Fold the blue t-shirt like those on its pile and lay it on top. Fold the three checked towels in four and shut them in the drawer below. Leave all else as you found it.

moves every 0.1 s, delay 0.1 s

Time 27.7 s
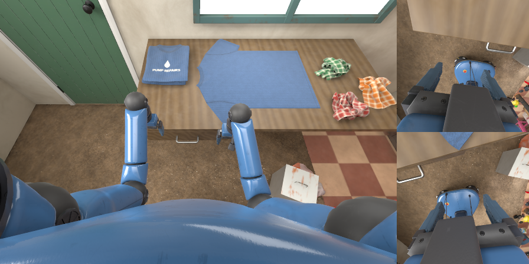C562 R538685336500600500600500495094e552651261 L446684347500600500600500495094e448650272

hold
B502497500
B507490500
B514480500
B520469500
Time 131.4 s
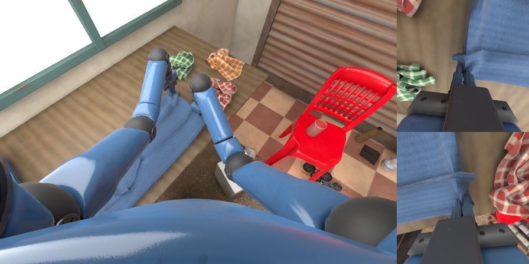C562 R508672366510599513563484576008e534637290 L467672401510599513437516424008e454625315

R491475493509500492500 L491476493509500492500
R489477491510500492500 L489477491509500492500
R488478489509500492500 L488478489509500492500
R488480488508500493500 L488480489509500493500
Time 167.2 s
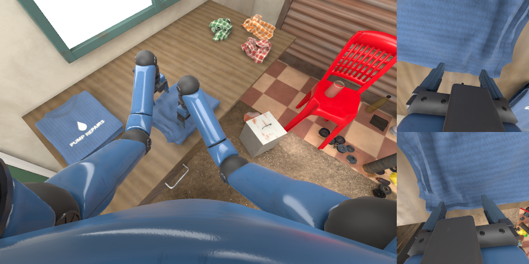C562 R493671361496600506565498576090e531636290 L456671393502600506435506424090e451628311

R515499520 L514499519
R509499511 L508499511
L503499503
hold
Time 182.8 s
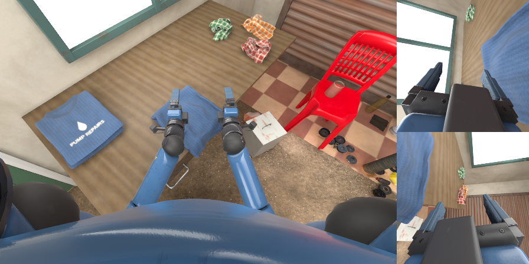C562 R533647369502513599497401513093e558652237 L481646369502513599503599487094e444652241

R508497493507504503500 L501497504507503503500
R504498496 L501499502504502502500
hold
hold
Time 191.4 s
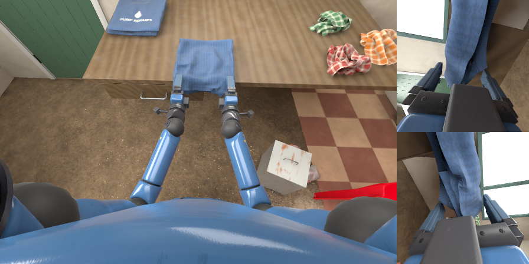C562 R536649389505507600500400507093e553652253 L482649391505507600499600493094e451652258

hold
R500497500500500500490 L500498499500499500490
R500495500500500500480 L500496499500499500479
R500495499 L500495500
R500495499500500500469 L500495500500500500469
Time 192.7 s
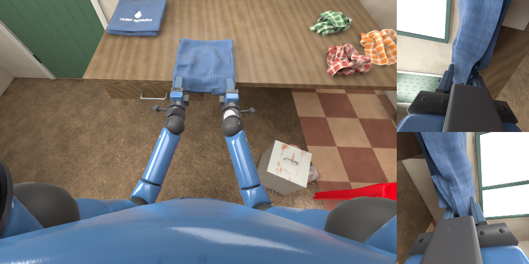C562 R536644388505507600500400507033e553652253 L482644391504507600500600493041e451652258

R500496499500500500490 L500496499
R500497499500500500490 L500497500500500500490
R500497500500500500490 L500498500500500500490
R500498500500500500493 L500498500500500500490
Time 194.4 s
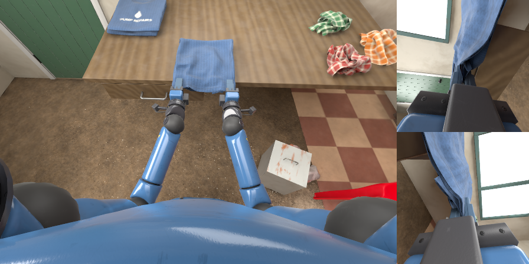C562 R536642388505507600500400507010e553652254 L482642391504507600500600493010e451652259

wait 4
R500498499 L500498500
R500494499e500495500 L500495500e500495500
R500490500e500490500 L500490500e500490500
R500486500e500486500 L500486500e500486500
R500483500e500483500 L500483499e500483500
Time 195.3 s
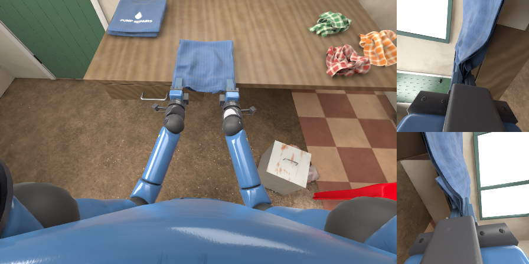C562 R536642388505507600500400507010e553651253 L482642391504507600500600493010e451651259

R500479500e500480500 L500479499e500480500
R500476500e500479500 L500476500e500479500
R500474499e500479501 L500474500e500479501
R500476499e500479500 L500476500e500479501
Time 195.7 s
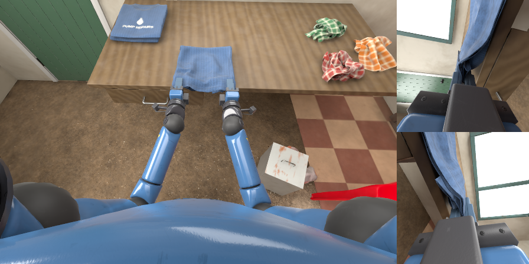C562 R536641388505507600500400507010e553651254 L482641391504507600500600493010e452651259

R500479500e500479500 L500479500e500479500
R500479500e500479500 L500478500e500479500
R500478500e500479500 L500478500e500479500
R500478500e500479500 L500478499e500479500
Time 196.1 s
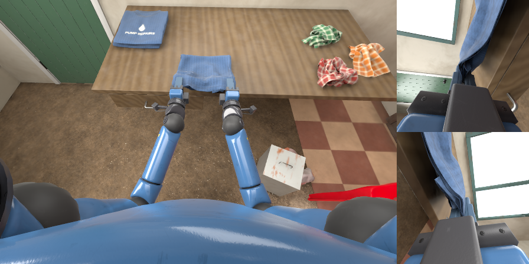C562 R536641388505507600500400507010e553651254 L482641391504507600500600493010e452651259

R500480500e500479500 L500480499e500479499
R500479500e500479500 L500479500e500479500
R500478499e500479500 L500478500e500479500
R501478499e500479500 L499479500e500479500
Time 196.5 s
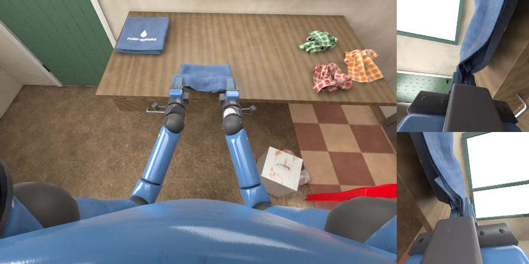C562 R536641388505507600500400507010e553651254 L482641391504507600500600493010e452651259

R501479500e500479500 L500479500e500479500
R500479500e500479500 L500479499e500479500
R500478500e500479500 L500478499e500479500
R500479499e500479500 L500479500e500479500
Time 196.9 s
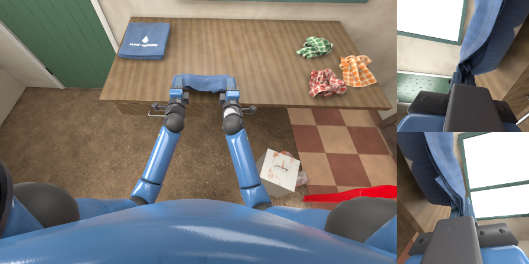C562 R536641388505507600500400507010e553651254 L482641391504507600500600493010e452651259

R500479500e500479500 L500479500e500479500
R500479500e500479500 L500478500e500479500
R500478500e500479500 L500478500e500479500
R500478499e500479500 L500478500e500479500
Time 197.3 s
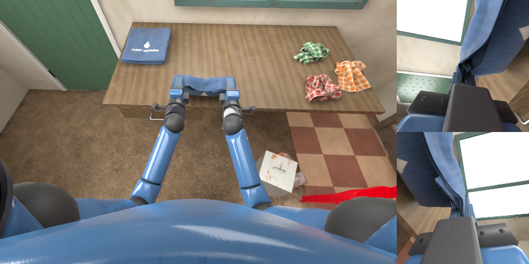C562 R536641388505507600500400507010e553651254 L482641391504507600500600493010e452651259

R500479499e500479500 L500479499e500479500
R500480500e500479500 L500480499e500479499
R500480500e500479500 L500480500e500479500
R500478500e500479500 L499478500e500479500
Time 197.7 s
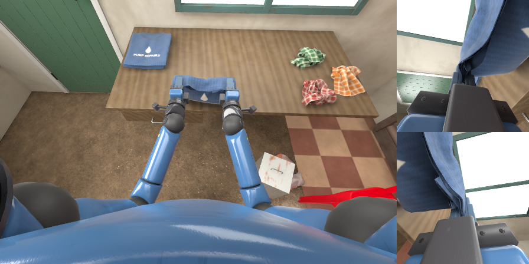C562 R536641388505507600500400507010e553651254 L482641391504507600500600493010e452651259

R500478499e500479500 L499478500e500479500
R500478499e500479500 L500478499e500479500
R500479500e500479500 L500479499e500479500
R500481500e500479500 L500481500e500479500
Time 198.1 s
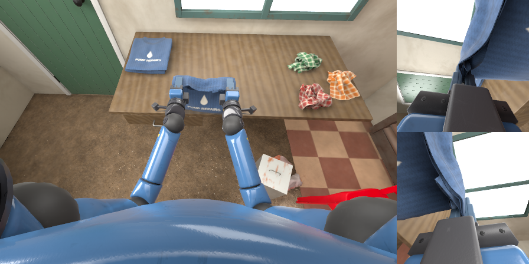C562 R536641388505507600500400507010e553651254 L482641391504507600500600493010e452651259

R501484500e500479499 L500485500e500479499
R501489500e500485499 L500489500e500485499
R500493499e500493500 L500493499e500493499
hold
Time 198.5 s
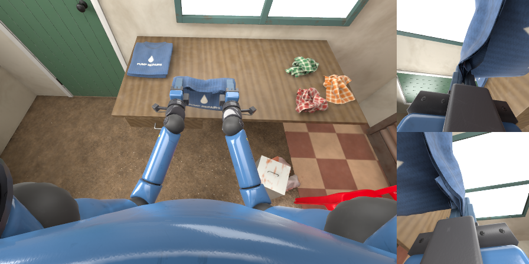C562 R536643388505507600500400507010e553652253 L482643391504507600500600493010e451652259

R500498500
L500499500
hold
hold
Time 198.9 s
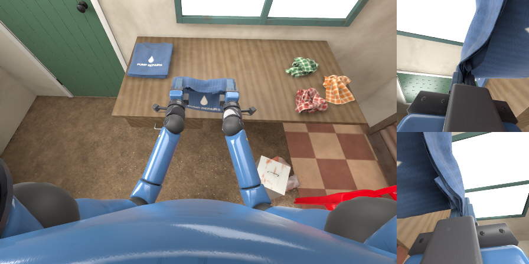C562 R536642388505507600500400507010e553652253 L482642391504507600500600493010e451652258

hold
hold
hold
hold
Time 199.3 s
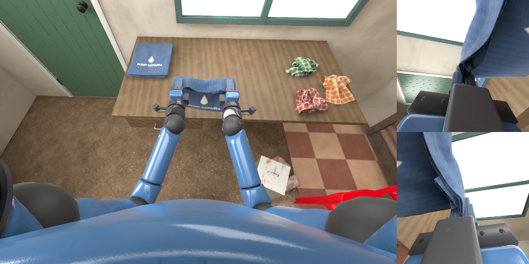C562 R536642388505507600500400507010e553652253 L482642391504507600500600493010e451652259

hold
hold
hold
hold
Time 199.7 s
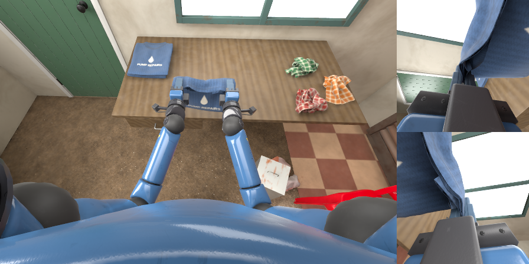C562 R536642388505507600500400507010e553652253 L482642391504507600500600493010e451652258

hold
R503497495498500501500 L502497495498500501500
R505495490495500501500 L505495490495500501500
R507494487494500500500 L507494486494500500500
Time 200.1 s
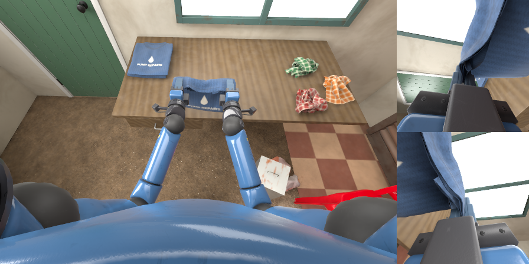C562 R537642387505509599501400509010e554652252 L483642389504509599499600491010e451652257

R508494486493500500500 L508493483494500500500
R508493484493499500500 L508493482493500500500
R508493483492499500500 L508493482492500500500
R509493482491500501500 L509493481491500501500
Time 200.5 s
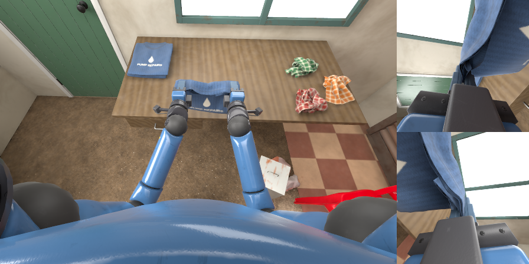C562 R540639380504520598501402520010e555653248 L486639382504520598499598480010e451652256

R510493481490500501500 L509493479490500501500
R510494480490500500500 L509494478490499500500
R509495479490500500500 L509495477490499500500
R509496479489500500500 L509496477489499500500
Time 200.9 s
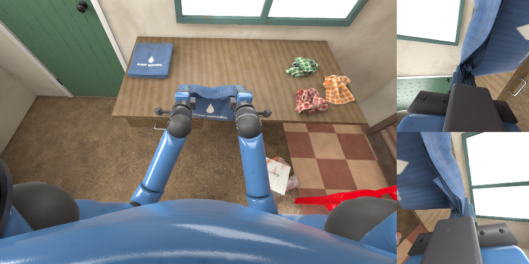C562 R544636372503534594501406534010e555653246 L490637373503534594499594466010e452652256

R508497479489499500500 L508496477489499500500
R507497478489499500500 L508497477489499500500
R507497478489499500500 L507498476489499500500
R507497478489499500500 L507498476489499500500
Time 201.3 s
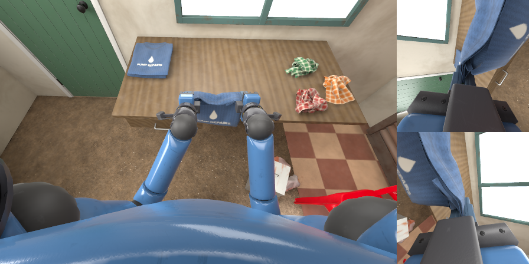C562 R547635362502549587501413549010e555653246 L493635362502549587499587451010e454652258

R507498479489499500500 L507497478489499500500
R507498480490499500500 L506498479489499500500
R506499481490499500500 L506499479490499500500
R505499482490499500500 L505499481491499500500
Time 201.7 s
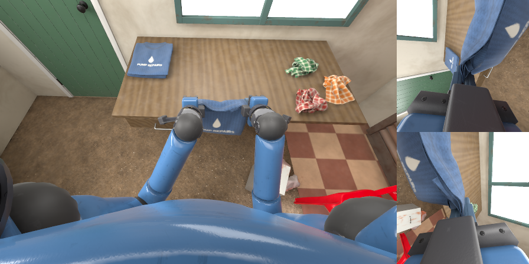C562 R550634353500562579500421562010e555653249 L496634352501562579500579438010e458651261

R504499483491499500500 L504499482491499500500
R504500485492499500500 L504499484492499500500
R503501487493499500500 L503500485493499500500
R502500491495500500500 L502501487493499500500
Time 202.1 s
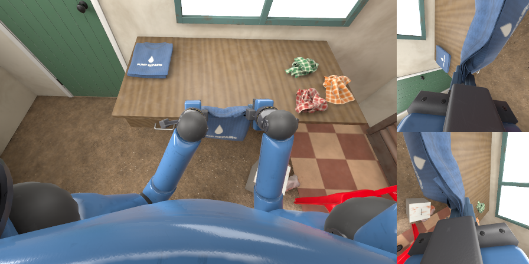C562 R552634346499571570499430571010e555652252 L498634345500571571501571429009e461651263

R501500496 L502500489494500500500
R500500499499500500500
R500500500 L500500498
hold
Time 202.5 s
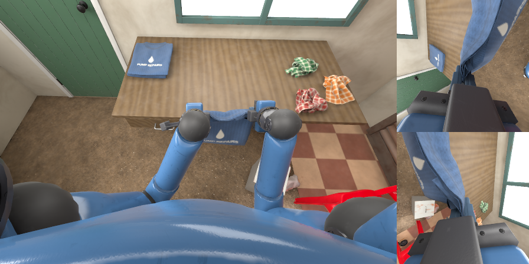C562 R552635344499573568499432573010e555652253 L499634341499575566501566425009e462650264

hold
hold
hold
hold
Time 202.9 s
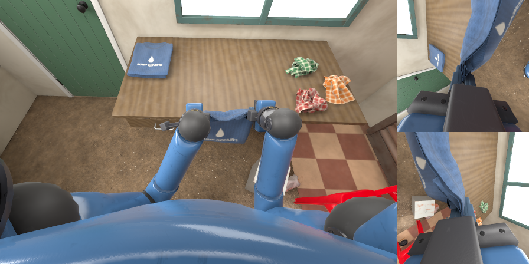C562 R552635344499574568499432573010e555652253 L499635341499575566501566425009e462650264

L500499500499499500500 B501501500
B503503500
L500500500 B506506499
B509510499
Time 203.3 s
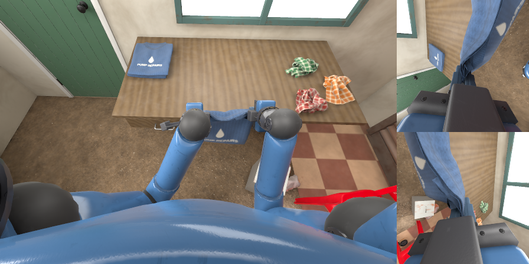C562 R552635344499573568499432573010e554652253 L499634341499576565502565424009e462650266

B512513499
B516516499
B519519499
B521522498
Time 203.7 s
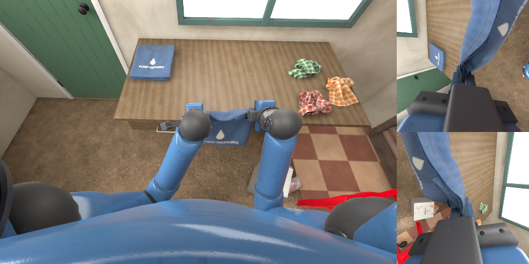C562 R552634344499573568499432573010e554652254 L499634341499576565502565424009e462650266

B523524498
B526527498
B529530498
B531532497
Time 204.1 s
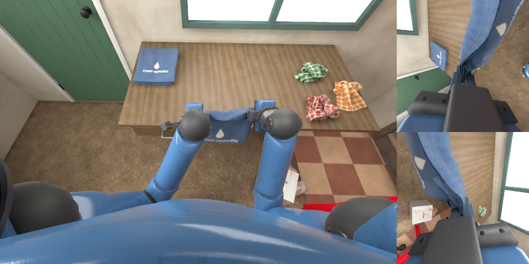C562 R552635344499573568499432573010e553652255 L499634341499576565502565424009e461650267

B533533497
B534535497
B536538497
B538539497
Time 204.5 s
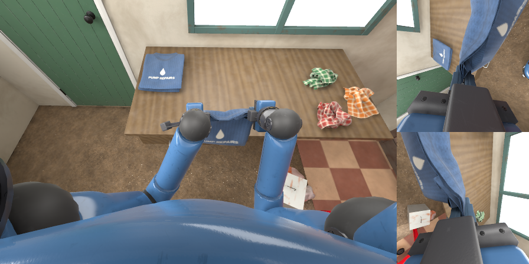C562 R552635344499574568499432574010e553652255 L499635341499576565502565424009e461650267

B539540497
B540541497
B541542496
B542543496
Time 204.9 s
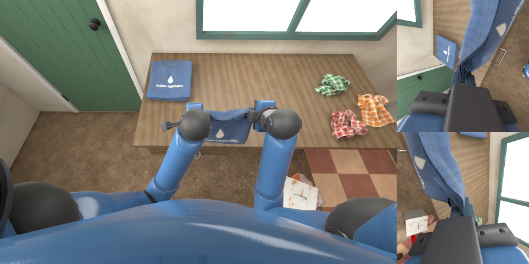C562 R552635344499573568499432573010e553652255 L499635341499576565502565424009e461650267

B542543496
B541543497
B541543497
B541542497
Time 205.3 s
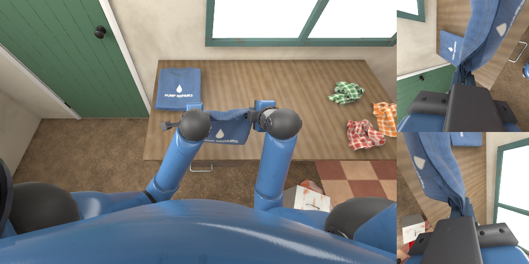C562 R552635344499574568499432574010e553652255 L499635341499576565502565424009e461650267

B541542496
B540541496
B539540497
B537538497
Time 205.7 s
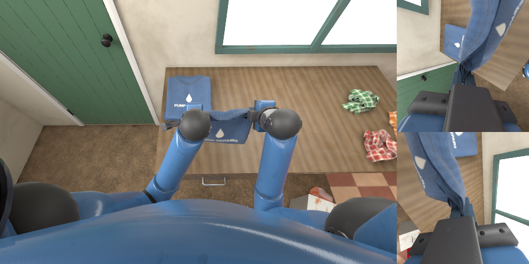C562 R552635344499574568499432574010e553652255 L499635341499576565502565424009e461650267

B535536497
B534535497
B532533497
B530531497
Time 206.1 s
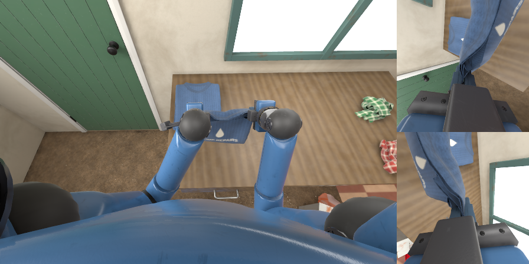C562 R552635344499574568499432574010e554652254 L499635341499576565502565424009e461650266

B527528498
B525526498
B522523498
B520520498
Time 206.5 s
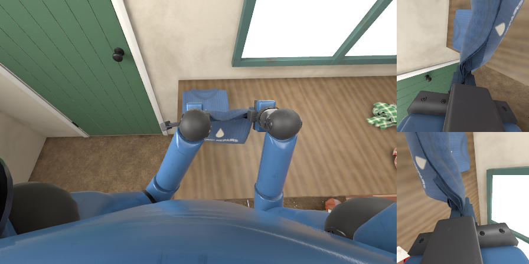C562 R553635344499574568499432574010e554652253 L499635341499576565502565424009e462650265

B517517499
B514514499
B511511499
B508508499
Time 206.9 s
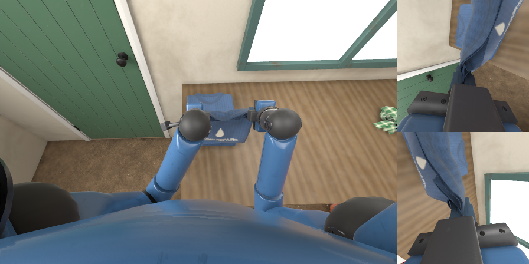C562 R553635344499574568499432574010e555652253 L499635341499576565502565424009e463650265

B504505500
hold
hold
hold
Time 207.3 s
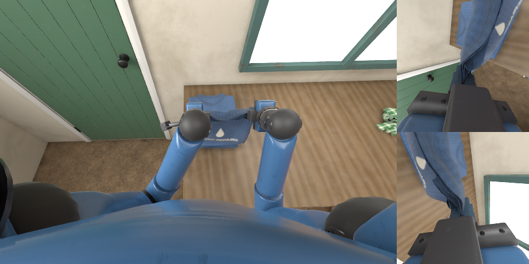C562 R553635344499574568499432574010e556652252 L499635341499576565502565424009e463650264

hold
hold
L499500501
hold
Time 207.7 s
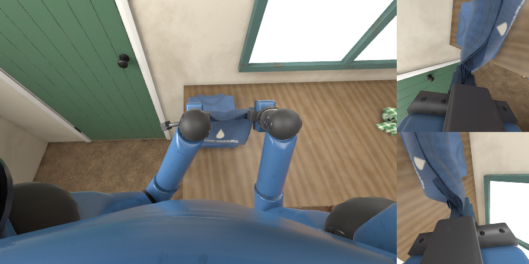C562 R552635344499573568499432573010e555652253 L499635341499576565502565424009e463650265

hold
hold
hold
hold
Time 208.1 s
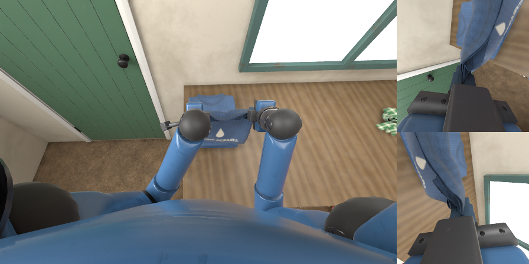C562 R552635344499573568499432573010e555652253 L499635341499576565502565424009e463650265

hold
hold
hold
hold
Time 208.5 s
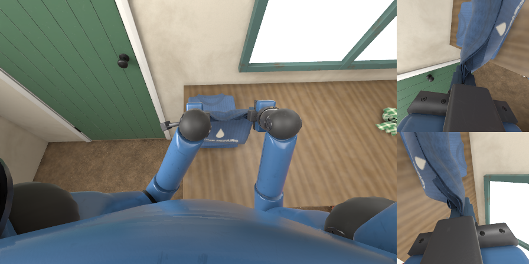C562 R552635344499574568499432574010e555652253 L499635341499576565502565424009e463650265

hold
hold
hold
hold
